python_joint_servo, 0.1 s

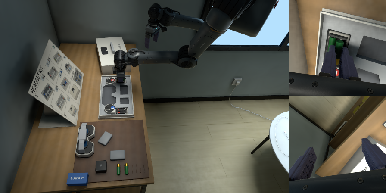R joints 19 -7 -37 86 21 -107 17, 463 11 200, 0 0 -100, 0 100 0, 94. L joints 14 -12 27 73 11 -76 6, 509 280 43, 17 -20 -97, -63 73 -26, 13. Torso joints 586. Base. Camera -76 994 882, 33 -60 -73, -83 -55 8
right.servo_j([0.327, -0.124, -0.647, 1.508, 0.359, -1.860, 0.305])
right.gripper.move(0.094)
left.servo_j([0.247, -0.211, 0.465, 1.280, 0.184, -1.335, 0.100])
left.gripper.move(0.013)
torso.move(0.586)
base.move(0.000, 0.000, 0.000)

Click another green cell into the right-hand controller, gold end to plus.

left.servo_j([0.251, -0.211, 0.473, 1.259, 0.181, -1.315, 0.101])
left.gripper.move(0.000)
